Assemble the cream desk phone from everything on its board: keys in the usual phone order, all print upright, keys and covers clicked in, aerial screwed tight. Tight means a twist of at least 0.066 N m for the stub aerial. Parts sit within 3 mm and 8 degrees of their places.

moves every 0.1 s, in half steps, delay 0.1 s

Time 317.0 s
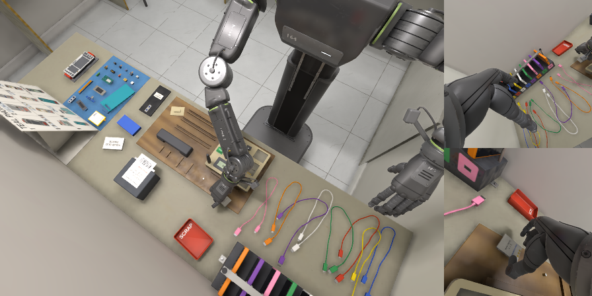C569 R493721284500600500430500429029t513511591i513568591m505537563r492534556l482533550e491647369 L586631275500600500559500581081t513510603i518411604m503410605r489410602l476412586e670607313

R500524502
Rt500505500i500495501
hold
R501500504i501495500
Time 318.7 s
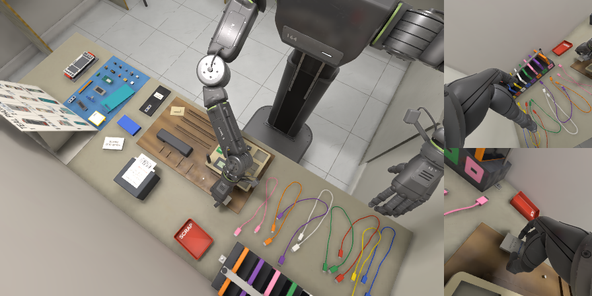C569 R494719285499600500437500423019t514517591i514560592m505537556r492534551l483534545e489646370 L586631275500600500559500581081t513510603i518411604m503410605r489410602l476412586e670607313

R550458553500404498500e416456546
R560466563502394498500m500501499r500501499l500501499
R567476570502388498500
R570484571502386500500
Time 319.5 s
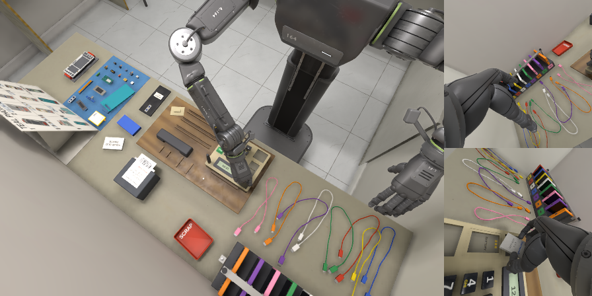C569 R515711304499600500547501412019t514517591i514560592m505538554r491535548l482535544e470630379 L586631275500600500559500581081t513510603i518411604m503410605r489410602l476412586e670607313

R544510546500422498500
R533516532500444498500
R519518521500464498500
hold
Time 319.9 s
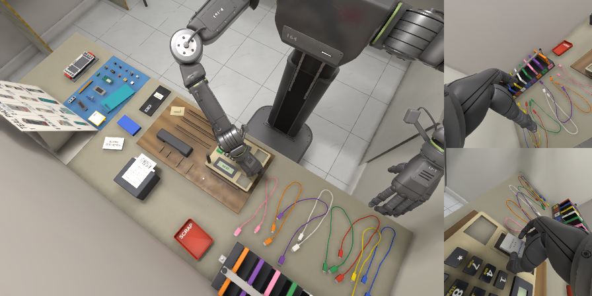C569 R521713311499600500579500439019t514517591i514560592m505538554r491535548l482535544e470631379 L586631275500600500559500581081t513510603i518411604m503410605r489410602l476412586e670607313

hold
hold
hold
hold
R498500500513500491500
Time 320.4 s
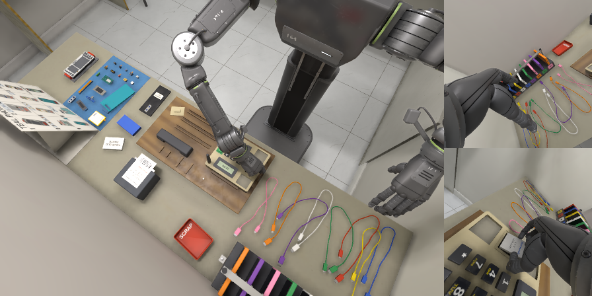C569 R522714311500600500582500443019t514517591i514560592m505538554r491535548l482535544e471634379 L586631275500600500559500581081t513510603i518411604m503410605r489410602l476412586e670607313

R498502498525500481500
R498502498534500475500
R500504500535500472500
R500506500526500478500
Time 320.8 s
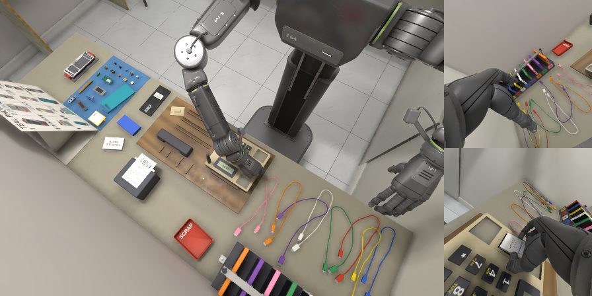C569 R522715311507599510582500443019t514517591i514560592m505538554r491535548l482535544e473638379 L586631275500600500559500581081t513510603i518411604m503410605r489410602l476412586e670607313

R500512502
R500512502
R501512504
R501508504
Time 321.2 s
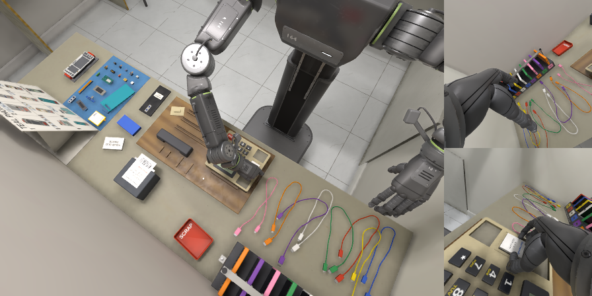C569 R522716311517596522582498443019t514517591i514560592m505538554r491535548l482535544e478643377 L586631275500600500559500581081t513510603i518411604m503410605r489410602l476412586e670607313

R500506502t500502499i500496499
R500506502t500501500i500499500
Rt500499500i500501500
Rt499498500
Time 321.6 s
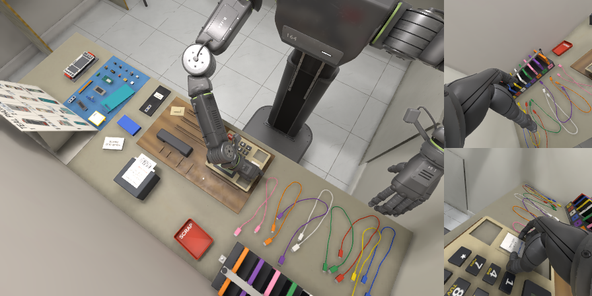C569 R522717311517596522582498443019t514517591i514560592m505538554r491535548l482535544e478643377 L586631275500600500559500581081t513510603i518411604m503410605r489410602l476412586e670607313

Rt499497500i500503500
Rt499497501i500503500
Rt497495501i499505500
Rt497495501i499505500
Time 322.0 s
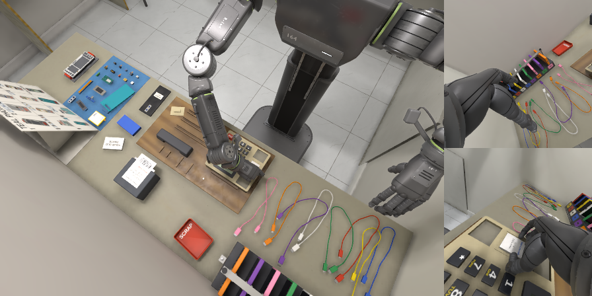C569 R523717311517596522582499443022t514515590i514562592m505538554r491535548l482535544e478643377 L586631275500600500559500581081t513510603i518411604m503410605r489410602l476412586e670607313

Rt497495501i499505500
Rt498494500i500501500
R497504505t498494500
R497498505
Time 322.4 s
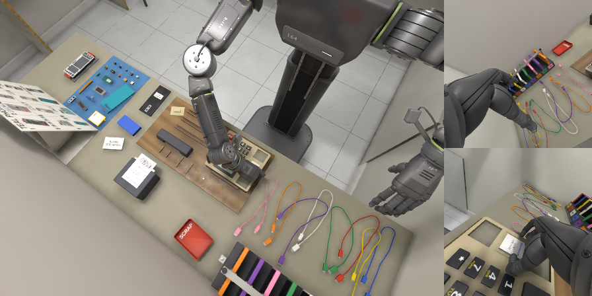C569 R523717311517596522582499443026t513514591i513567592m505538554r491535548l482535544e478643377 L586631275500600500559500581081t513510603i518411604m503410605r489410602l476412586e670607313

R497490507495500503500t499499500i500497500m500499508r501498507l500498507e486484503
R495480507475500519500t501507500i501492500
R497472507456500534500t502511500i501488500r500499506
R502474508459500529500t502511500i501489500
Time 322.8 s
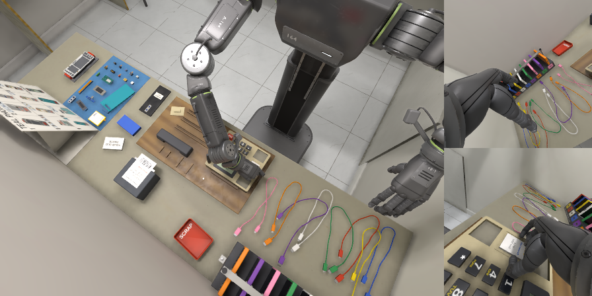C569 R522716311513597518582499443024t513513591i514563592m505536560r492533553l482533549e476641377 L586631275500600500559500581081t513510603i518411604m503410605r489410602l476412586e670607313

R506480507i500495500
Rt500504500i500497500
Rt500503500i500499500
R498500502t500497499i501496499m500500499r500500499l501500499
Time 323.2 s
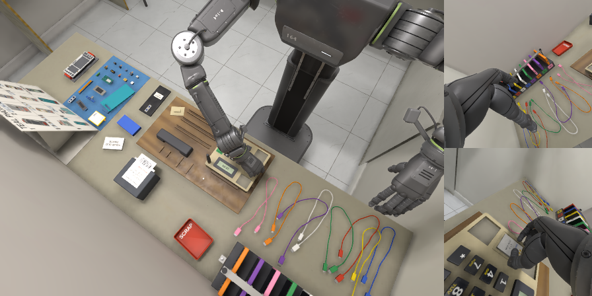C569 R522713311500600501582500443009t514524591i515553592m505537562r491534556l482533550e471633379 L586631275500600500559500581081t513510603i518411604m503410605r489410602l476412586e670607313

Rt500498500i500499500m500500501r500501500l501500500
Rt500500499r500501500
Rt500503499i500498499m500500499r500500499l500500499
R501500504t500502500i500501500m499500500r500499500l500500499
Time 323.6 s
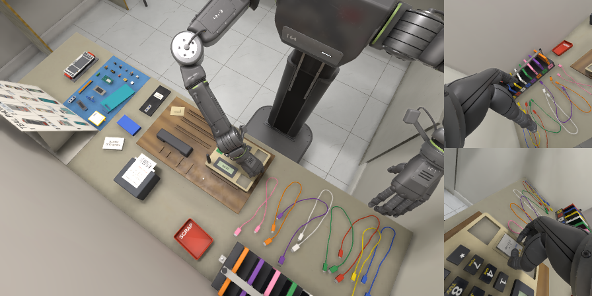C569 R522713311500600501582500443008t514523591i515551592m505536563r492534555l482533550e471633379 L586631275500600500559500581081t513510603i518411604m503410605r489410602l476412586e670607313

R501500504t500501500i500499500m499500500
Rt500503499i500497499m500500499r500500499l500500499
Rt500501500i500499500m501500500r500501500l500500501
Rt500501500i500502500l500500501
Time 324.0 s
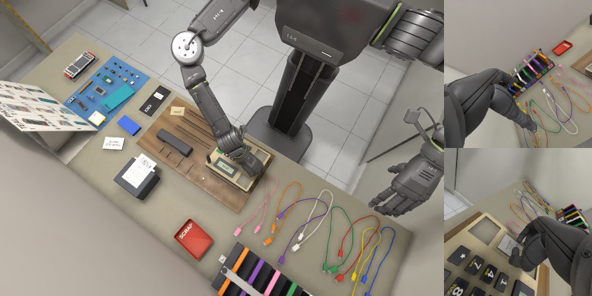C569 R522713311500600501582500443004t514526590i515550591m505536561r492534555l482533549e471633379 L586631275500600500559500581081t513510603i518411604m503410605r489410602l476412586e670607313

Rm500500501r500500501
hold
R500504502498500500500
R500516502
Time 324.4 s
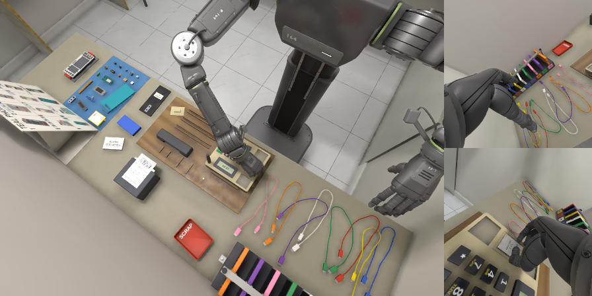C569 R522713311500600501582500443005t514527590i515552591m505536562r492534555l482533550e471633379 L586631275500600500559500581081t513510603i518411604m503410605r489410602l476412586e670607313

R501526504498500502500
R499532504
R498532502
R500534502e514524499
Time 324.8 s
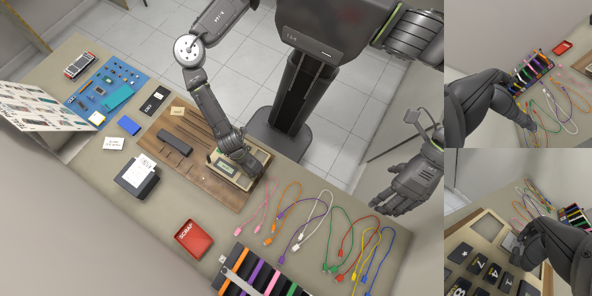C569 R522717311500600500582500443005t514527590i515552591m505536562r492534555l482533550e472635379 L586631275500600500559500581081t513510603i518411604m503410605r489410602l476412586e670607313

R500532502t500500501e514520497
R499530504500500500500t500500501i499502502
R499518504t501503501i500500502m500500499r500500499l500500499
R499498504t501504500i500499501m500500497r500500497l501500498
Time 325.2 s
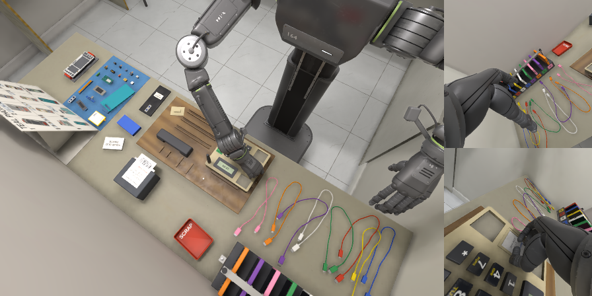C569 R522718311500600499582499443004t514527588i515551589m505536562r492534555l482533550e473637379 L586630276500600500559500581081t513510603i518411604m503410605r489410602l476412586e670607313

R499480504
R499464504m500500497l501500498
R501458504t500497502i500501502m500500502r500500502l500500502
Rm500500502r500500502l500500502
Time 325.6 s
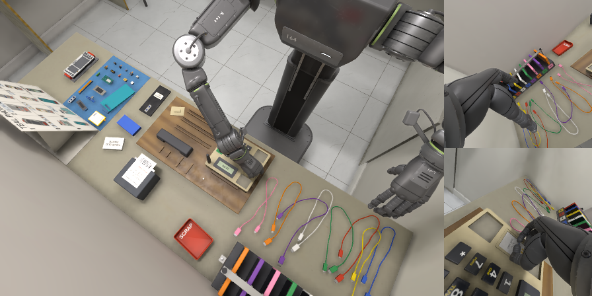C569 R522717310500600500582500443000t515531588i515550590m505536559r492534553l483533548e472635379 L586631274500600500559500581081t513510603i518411604m503410605r489410602l476412586e670607313

R499484506
Rm500500502r500500501
hold
hold
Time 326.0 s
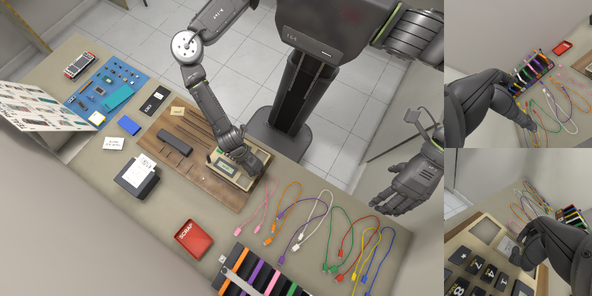C569 R522713311500600500582500443004t515527590i515551592m505536562r492534555l482533550e471633379 L586631275500600500559500581081t513510603i518411604m503410605r489410602l476412586e670607313

hold
hold
R497496507t500495500i499506500
R490494510500502500500
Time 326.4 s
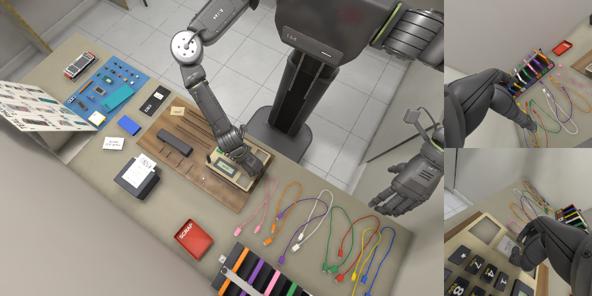C569 R522713311500600500582500443004t515527590i515551592m505536563r492534555l482533550e471633379 L586631275500600500559500581081t513510603i518411604m503410605r489410602l476412586e670607313

R478494521500506500500e483486516
R462494534500514500500e471474526
R440496555500522500500
R417498574500530500500
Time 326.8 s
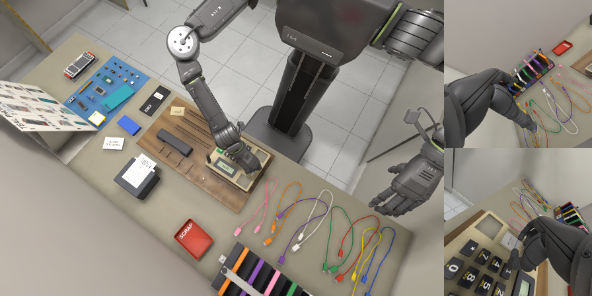C569 R519712314500600500580500440012t515522590i514557592m505536563r492534555l482533550e468630382 L586631275500600500559500581081t513510603i518411604m503410605r489410602l476412586e670607313

R398498590500538500500
R386498601500542500500e437474619
R379498608500544500500
R378500611500546500500
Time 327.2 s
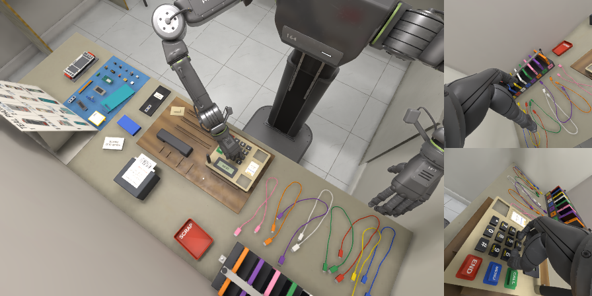C569 R501712329499600500564500424012t515522590i514557592m505536563r492534555l482533550e458624396 L586631275500600500559500581081t513510603i518411604m503410605r489410602l476412586e670607313

R378500611500546500500
R378500611500546500500
R378500611502546500500
R375500609502546500500
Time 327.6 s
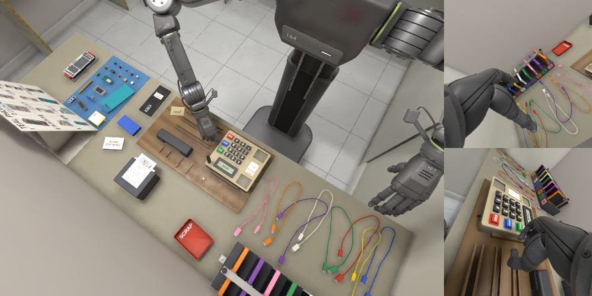C569 R481712347500600499542500409012t515522590i514557592m505536563r492534555l482533550e452623421 L586631275500600500559500581081t513510603i518411604m503410605r489410602l476412586e670607313

R375500609502546500500
R375500607500546500500
R380500604500546500500
R388502599500542500500
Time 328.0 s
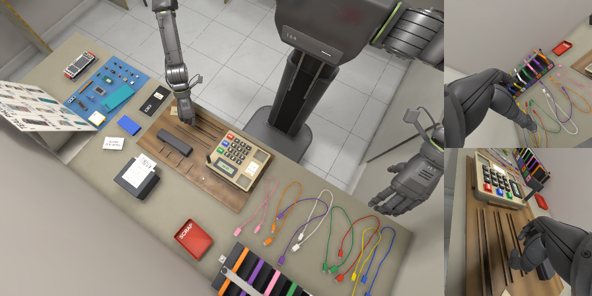C569 R460712365500600500516500401012t515522590i514557592m505536563r492534555l482533550e453620442 L586631275500600500559500581081t513510603i518411604m503410605r489410602l476412586e670607313

R407508584500536502500
R426516566500528502500e514502540
R452520543500520502500e508510519
R473522526500512500500
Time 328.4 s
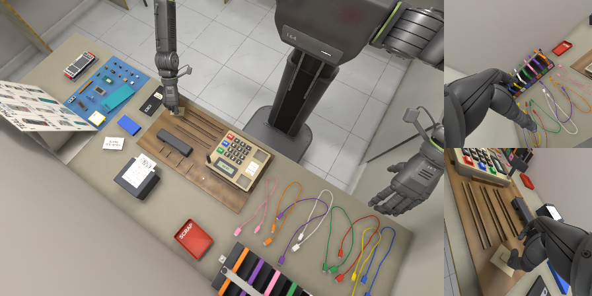C569 R445714379500600500496500400012t515522590i514557592m505536563r492534555l482533550e456618454 L586631275500600500559500581081t513510603i518411604m503410605r489410602l476412586e670607313

R486516513500508500500
hold
hold
hold
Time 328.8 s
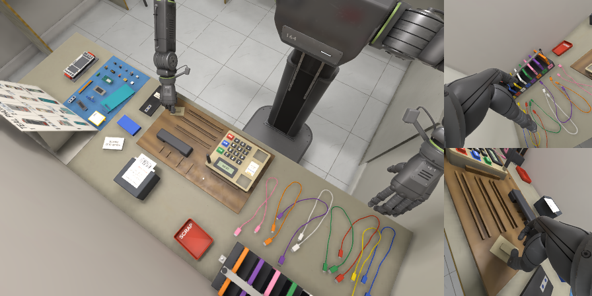C569 R443716381500600500492500400012t515522590i514557592m505536563r492534555l482533550e457620455 L586631275500600500559500581081t513510603i518411604m503410605r489410602l476412586e670607313

hold
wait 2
R504500497
hold
hold
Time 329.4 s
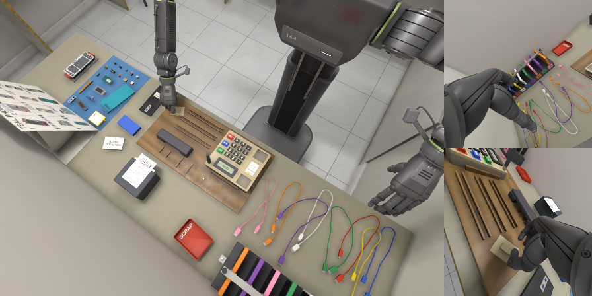C569 R443716381500600500492500400012t515522590i514557592m505536563r492534555l482533550e457620455 L586631275500600500559500581081t513510603i518411604m503410605r489410602l476412586e670607313

hold
hold
R502516502
R503534504502500500500
R501544504
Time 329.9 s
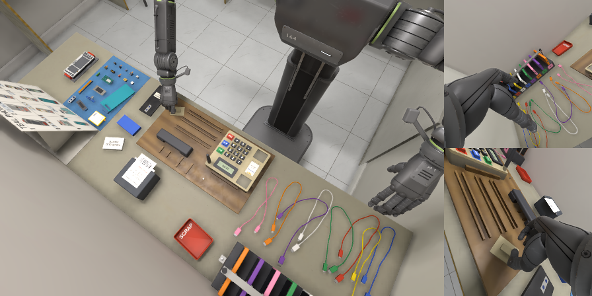C569 R443717381500600500492500400012t515522590i514557592m505536563r492534555l482533550e456620454 L586631275500600500559500581081t513510603i518411604m503410605r489410602l476412586e670607313

R500540502
R500530502
R500518502t500503500i500497500
R500510502t500505500i500495500
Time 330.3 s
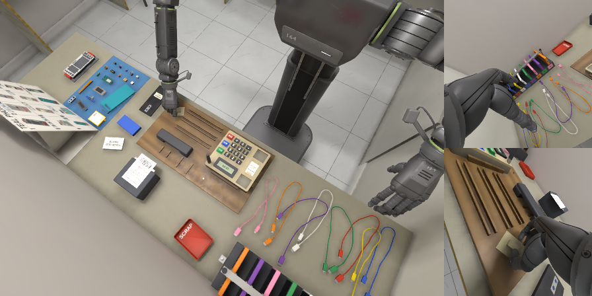C569 R443724381500600501492501400012t515522590i514557592m505536563r492534555l482533550e456623451 L586631275500600500559500581081t513510603i518411604m503410605r489410602l476412586e670607313

hold
Ri501495500
Ri501495500
Rt500501500i501495500
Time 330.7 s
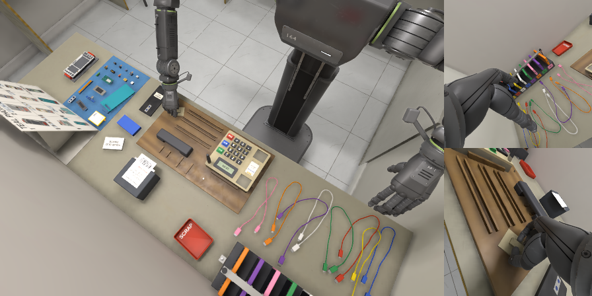C569 R443725381500600501492501400006t515526591i515553592m505536563r492534555l482533550e456625450 L586631275500600500559500581081t513510603i518411604m503410605r489410602l476412586e670607313

Rt500499499i500499499m500500499
Rt500502498i500497497m500500498r500500498l500500498
Rt501505497i501495496m500500497
R500494502m500500497r500500497
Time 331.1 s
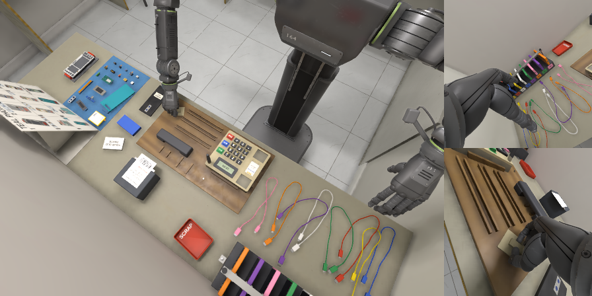C569 R443725381500600501492501400005t515526590i515550591m505536562r492534555l482533550e456625450 L586631275500600500559500581081t513510603i518411604m503410605r489410602l476412586e670607313

R502488502t501507498i501494498m500500497l501500498
R502476502m500500497r500500498
R505462497500498500500r500500498l501500498
R521444483500488500500t500507497i501493497m500500497r500500498l500500498
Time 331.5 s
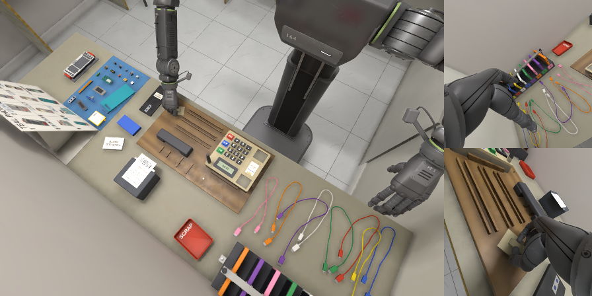C569 R443724381500600501492501400004t515527590i515550591m505536558r492533552l482533547e456624451 L586631275500600500559500581081t513510603i518411604m503410605r489410602l476412586e670607313

R544432464500478500500
R575438440500468500500m500500498r500500498l500500498
R600450418500462500500
R615470403500458500500m500501498r500501498l500501498
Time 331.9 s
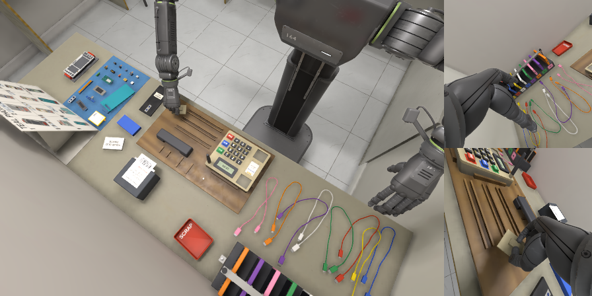C569 R447715377500600501499501400004t515527590i515550592m505536555r492533550l482533545e456620453 L586631275500600500559500581081t513510603i518411604m503410605r489410602l476412586e670607313

R622484397500456500500
R624492397498456500500e483522397
R626496399498456498500
R626496399498456498500r499501499l500501500
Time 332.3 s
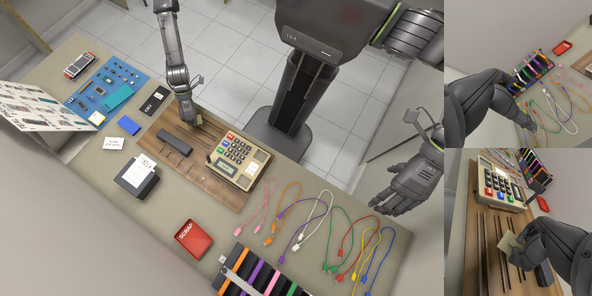C569 R467710359500600501526501403004t515527590i515550592m505537553r492534548l482534543e453623441 L586631275500600500559500581081t513510603i518411604m503410605r489410602l476412586e670607313

R626498397500456500500
R624498397500456500500
R624498397500456500500e526522358
R624498399498456498500e538518355
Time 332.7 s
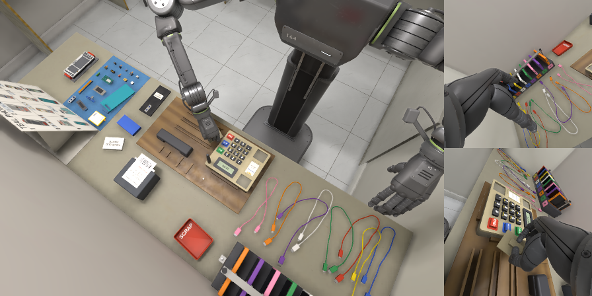C569 R487710341499600501549501413004t515527590i515550592m505537553r491535547l482535543e453627419 L586631275500600500559500581081t513510603i518411604m503410605r489410602l476412586e670607313

R624498399498456500500
R619498402498458500500
R612496410498460500500
R595498425500466498500
